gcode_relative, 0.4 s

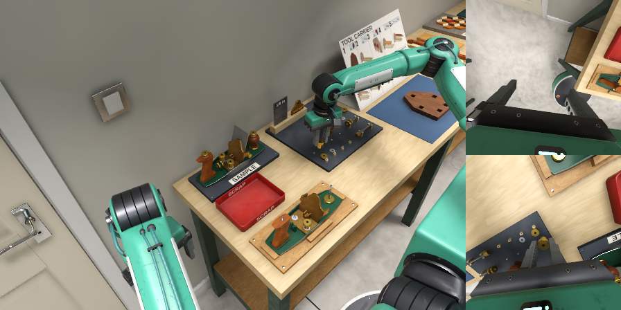R 558 -148 110, 0 0 -100, 39 92 0, 24. L 463 528 259, 0 0 -100, 0 -100 0, 110. Base. Camera 90 627 894, 56 -46 -69, -69 -72 -9

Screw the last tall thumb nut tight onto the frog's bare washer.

T1 G91 G1 X-33.0 Y85.3 Z15.5 A-0.2 B0.1 C32.4 S0.0
T2 G91 G1 X0.0 Y0.5 Z-0.2
